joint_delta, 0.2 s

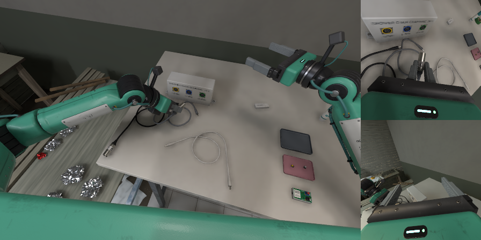R joints 24 43 -14 122 -109 39 -10, 615 -194 303, 70 71 -7, 72 -70 0, 110. L joints 51 43 -64 116 -121 56 29, 559 60 93, 35 -59 -73, -65 -71 26, 17. Torso joints 662. Camera 128 6 604, 59 5 -80, 9 -100 0

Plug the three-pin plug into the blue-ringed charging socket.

L463487524491455470584483
